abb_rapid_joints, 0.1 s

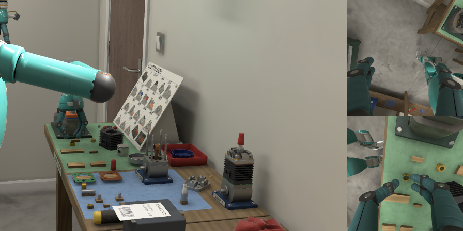R joints 70 50 -64 122 76 -93 89, 356 -117 45, 3 0 -100, 100 -10 3, 24, tips 0 -21 145, 12 20 147, -12 20 147. L joints 20 124 2 111 -54 91 -65, 308 407 303, 0 0 -100, 0 -100 0, 126, tips 0 75 145, 12 -74 147, -12 -74 147. Torso joints 486. Base. Camera -516 -1712 544, 63 75 -22, 77 -63 6
T_ROB_R: MoveAbsJ [69.5,49.7,-64.1,121.5,75.6,-93.1,89.1], vmax, fine, tool0;
T_ROB_R: g_MoveTo 23.5;
T_ROB_R: Set_thumb [0.0,-20.8,145.3];
T_ROB_R: Set_index [11.5,19.6,146.7];
T_ROB_R: Set_middle [-11.5,20.2,146.9];
T_ROB_L: MoveAbsJ [19.8,123.7,2.0,111.4,-53.6,91.0,-65.4], vmax, fine, tool0;
T_ROB_L: g_MoveTo 126.1;
T_ROB_L: Set_thumb [0.0,75.1,145.4];
T_ROB_L: Set_index [11.5,-74.1,146.5];
T_ROB_L: Set_middle [-11.5,-74.1,146.5];
Set_torso [486.3];
Set_base [0.0,0.0,0.0];

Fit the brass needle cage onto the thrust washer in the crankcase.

T_ROB_R: MoveAbsJ [68.3,49.1,-65.2,120.6,73.7,-92.1,88.4], vmax, fine, tool0;
T_ROB_R: g_MoveTo 21.8;
T_ROB_R: Set_thumb [0.0,-19.8,145.3];
T_ROB_R: Set_index [11.5,18.7,146.7];
T_ROB_R: Set_middle [-11.5,19.3,146.9];
T_ROB_L: MoveAbsJ [19.8,123.7,1.9,111.4,-53.6,91.0,-65.4], vmax, fine, tool0;
Set_base [-0.2,0.0,0.0];
